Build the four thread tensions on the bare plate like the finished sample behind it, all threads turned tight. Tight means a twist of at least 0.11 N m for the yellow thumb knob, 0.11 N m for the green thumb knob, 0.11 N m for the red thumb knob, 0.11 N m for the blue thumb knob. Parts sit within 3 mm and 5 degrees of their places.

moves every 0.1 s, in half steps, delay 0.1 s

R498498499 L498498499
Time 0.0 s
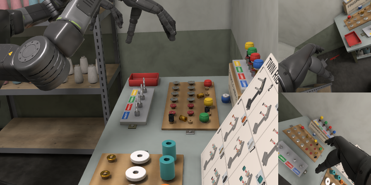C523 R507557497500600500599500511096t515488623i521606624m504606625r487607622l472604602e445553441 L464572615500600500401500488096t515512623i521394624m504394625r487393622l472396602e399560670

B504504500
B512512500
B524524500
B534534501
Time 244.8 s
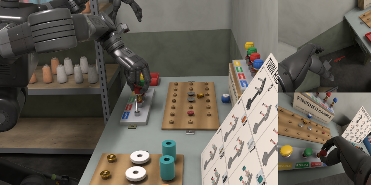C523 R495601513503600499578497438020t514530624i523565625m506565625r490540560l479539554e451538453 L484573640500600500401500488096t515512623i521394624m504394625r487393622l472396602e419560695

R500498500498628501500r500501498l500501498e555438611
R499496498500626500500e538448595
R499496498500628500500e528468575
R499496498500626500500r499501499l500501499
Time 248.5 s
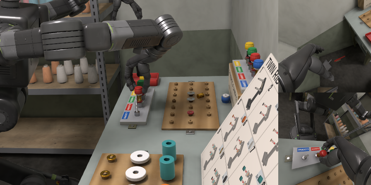C523 R496601513497600503419496559030t515525624i524570625m506570626r490540561l478540555e455544455 L484573640500600500401500488096t515512623i521394624m504394625r487393622l472396602e419560695

R499498502498376499500t500499500r500501503l500500502e555488582
R499500502498376501500r500500502e538460579
R500498500498376499500r500500502e525444572
R498496501498374499500i500501500l501500501e511440559
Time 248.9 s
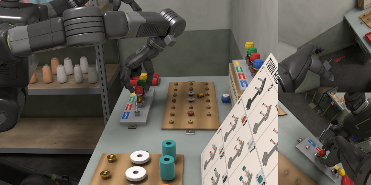C523 R496601513496600500402496481032t515523624i524570625m506570626r490540565l478540558e466541471 L484572640500600500401500488096t515512623i521394624m504394625r487393622l472396602e419560695

R498498501500372500500e501450539
R496498499500374500500
R496498499500376500500l500499501
R496498499500376500500e480474483
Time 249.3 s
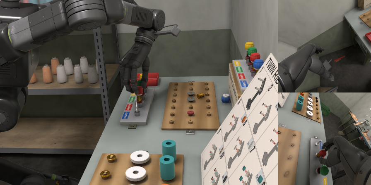C523 R496601513498600497449497414032t515523624i524571625m506570626r490540566l479540559e467531479 L484573641500600500401500488096t515512623i521394624m504394625r487393622l472396602e419560695

R498498501500376500500
R498498499500374500500
R496498499500374500500
R495498497500376500500
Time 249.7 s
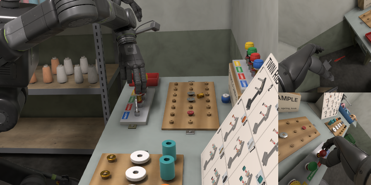C523 R496601514501600497529497404032t515523624i524571625m506570626r490540566l479539559e462527473 L484573640500600500401500488096t515512623i521394624m504394625r487393622l472396602e419560695

R497498497500376500500
R497498497500376500500
R497500497499376498500
R497500497501380498500
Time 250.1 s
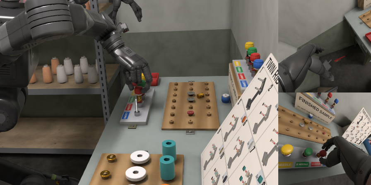C523 R495601514502600498590497458032t515523624i524571625m506570626r490540566l479539559e450531455 L484572640500600500401500488096t515512623i521394624m504394625r487393622l472396602e419560695

R498500494502388499500e404562420
R501498496500398500500
R501496498502406499500
R501498498502412499500
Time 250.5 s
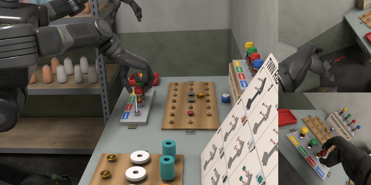C523 R495601513503600500596497529032t515523624i524571625m506570626r490540566l479539559e432542439 L484572640500600500401500488096t515512623i521394624m504394625r487393622l472396602e419560695

R501496498501440498500
R501496498501472498500
hold
hold
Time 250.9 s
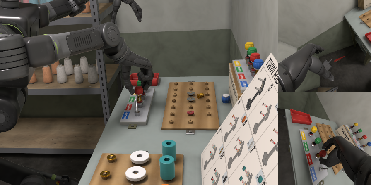C523 R496601513503600502580496560032t515523624i524571625m506570626r490540566l479539559e427547435 L484572640500600500401500488096t515512623i521394624m504394625r487393622l472396602e419560695

hold
Rt500504500i500495500m500494499
R496500499498502501500t500509501m500494500
Rt500506501i500495500m500494500
R496498501500508500500t500504500i500495500m500499500e502506499
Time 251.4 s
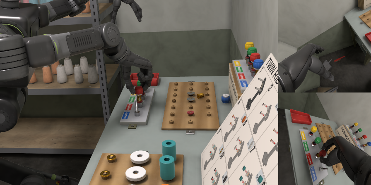C523 R495601513503600502581496559023t515528625i524567626m506566626r490540566l479539559e427547435 L484572640500600500401500488096t515512623i521394624m504394625r487393622l472396602e419560695

R496500501500534500500t501503499i500497500m500497499e508510500
R496500501501564502500t501511496i499495498m500494497r500500498l500500498
R496500501500590500500t503517494i499492497m499490496r500500497l501500497
R499498502500602500500t503518494i498490497m499489496
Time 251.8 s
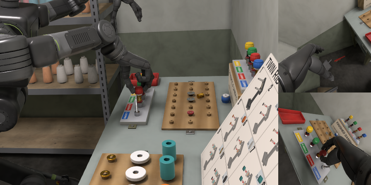C523 R495601513503600501593497535021t514530624i524566626m507566625r490540565l478539559e429548436 L484572640500600500401500488096t515512623i521394624m504394625r487393622l472396602e419560695

R499498502500610500500r500500497l501501497
R499498502500618500500t502516495r500500497
R501498502498624499500l500500498
R501498502498628499500t501517495m500491497r500500497l500500498e605464609
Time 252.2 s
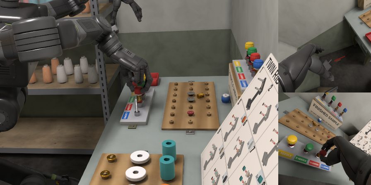C523 R495601513503600500593497463020t516531624i524566625m506565625r490540561l479540555e444541446 L484572640500600500401500488096t515512623i521394624m504394625r487393622l472396602e419560695

R501498502498626501500e584458611
R501498502498626501500m500492497r500501497l500501498e562438611
R500498500498626501500e546448599
R499498498500626500500e533462584
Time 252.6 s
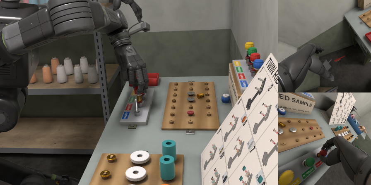C523 R496601514501600497535497407020t515530624i523565625m506565625r490540558l479540553e460532466 L484573640500600500401500488096t515512623i521394624m504394625r487393622l472396602e419560695

R499498498500626500500r500501498l500501498e527484565
R499498498500626500500
R499498498500628500500e519520522
R499498496502626499500t501517494r499502499
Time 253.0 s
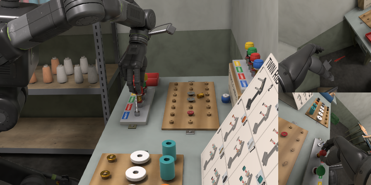C523 R496601514499600497454496411020t515530624i523565625m506564625r490541556l478541551e466528479 L484572640500600500401500488096t515512623i521394624m504394625r487393622l472396602e419559695

R499498496500626500500e503520489
R499498496500626500500
R499498496500626500500
R497498497502624499500
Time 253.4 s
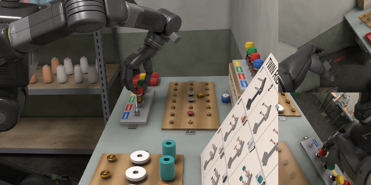C523 R496601513497600498403496475020t515530624i523565625m506564625r490543556l478541551e466532477 L484572640500600500401500488096t515512623i521394624m504394625r487393622l472396602e419560695

R497498497502624499500t501515496i499493498m500493497
R497498497500624500500t500512497i499495498m500494498e448530409
R495498497500624500500
R495498497500624500500t501514496i499494498e421528402
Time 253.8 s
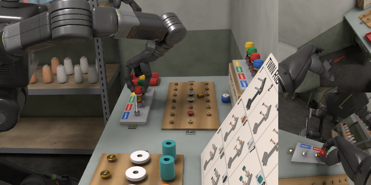C523 R496601513497600501417497555020t514529624i523565625m506565625r490543556l478541551e460536464 L484573640500600500401500488096t515512623i521394624m504394625r487393622l472396602e419560695

R495498497499624498500t502513497e412528407
R496498499499624498500t502515496i499493498m500493497
R496498499501616498500t502517495i499492498m500492497e410530428
R496498499502606499500t503517495m500491497e421536442
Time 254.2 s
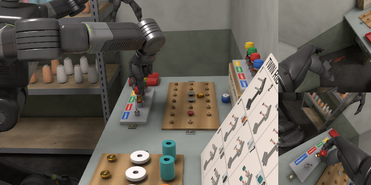C523 R496601513499600503484497599020t513530624i523565625m506565625r490543556l478541551e444541446 L484572640500600500401500488096t515512623i521394624m504394625r487393622l472396602e419560695

R496498501502574499500
R498498501500538500500
hold
hold
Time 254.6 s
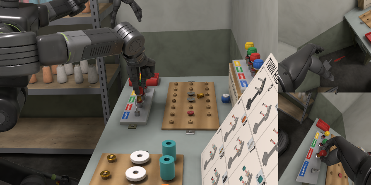C523 R496601513500600504527496596020t514530624i524565625m506565625r490543556l478541551e433546438 L484572640500600500401500488096t515512623i521394624m504394625r487393622l472396602e419560695

Rt502512497i499494499m500494498
Rt501508498i499496499m500495498
Rt500502500i500499500m500499500
R498498501499498498500t500499500i500500499m500501500
Rt500499500i500501500m500501500
R498498499500490500500t500499500i500502500m500502500
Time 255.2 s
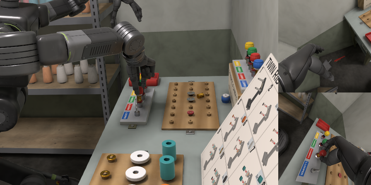C523 R496601513501600503526496596023t514528625i524566625m506566626r490543556l478541551e433546438 L484572640500600500401500488096t515512623i521394624m504394625r487393622l472396602e419560695

R498498499500462500500t500498500i500503500m500502500
R500498500500430500500t500496500i500504500m500504500
R501498502500402500500m500504500
R501498502500384500500i500501500
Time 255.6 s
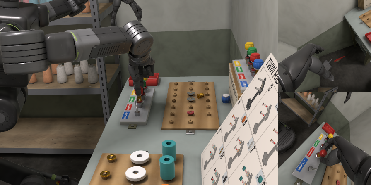C523 R496601512500600503496497600029t514526625i524570625m506569626r490543556l478541551e437546440 L484572640500600500401500488096t515512623i521394624m504394625r487393622l472396602e419560695

R501496502500376500500m500501500r500499502l500499501
R501496502500374500500t501499500r500498506l500498505
R499496502498374501500m500499499r500499505l500499504e585490592
R499498502498374501500r500499503l500500505
